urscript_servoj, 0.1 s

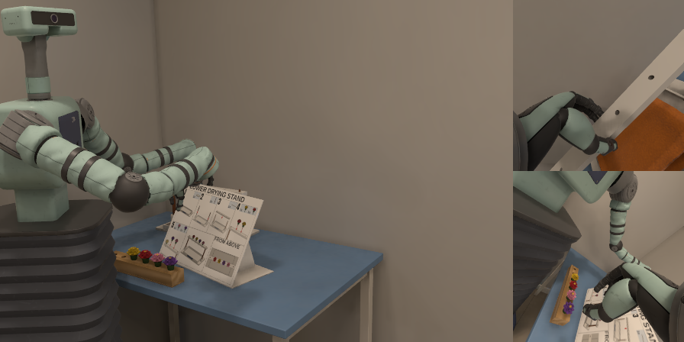R joints 58 30 -57 90 137 -86 -40, 350 26 306, -18 20 -96, -52 81 26, 15, tips 13 20 104, 13 59 105, 6 36 62. L joints 14 41 31 65 34 -77 42, 397 692 194, -2 1 -100, -59 -81 1, 35, tips 12 -11 105, 20 -59 105, 5 -59 105. Torso joints 432. Base. Camera 551 -1570 746, 3 98 -21, 100 -3 -2
servoj([1.0044, 0.5316, -0.9960, 1.5727, 2.3832, -1.4945, -0.6923]) # right
rq_move(207) # right
set_thumb([0.013, 0.020, 0.104]) # right
set_index([0.013, 0.059, 0.105]) # right
set_middle([0.006, 0.036, 0.062]) # right
servoj([0.2457, 0.7090, 0.5388, 1.1413, 0.6011, -1.3506, 0.7365]) # left
rq_move(143) # left
set_thumb([0.012, -0.011, 0.105]) # left
set_index([0.020, -0.059, 0.105]) # left
set_middle([0.005, -0.059, 0.105]) # left
set_torso([0.432])
set_base([0.000, 0.000, 0.0000])

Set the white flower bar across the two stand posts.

servoj([1.0041, 0.5324, -0.9957, 1.5739, 2.3833, -1.4944, -0.6922]) # right
set_thumb([0.013, 0.020, 0.105]) # right
set_middle([0.006, 0.037, 0.062]) # right
servoj([0.2448, 0.7084, 0.5389, 1.1431, 0.6008, -1.3508, 0.7371]) # left
rq_move(116) # left
set_thumb([0.012, -0.006, 0.105]) # left
set_index([0.020, -0.066, 0.105]) # left
set_middle([0.005, -0.067, 0.105]) # left
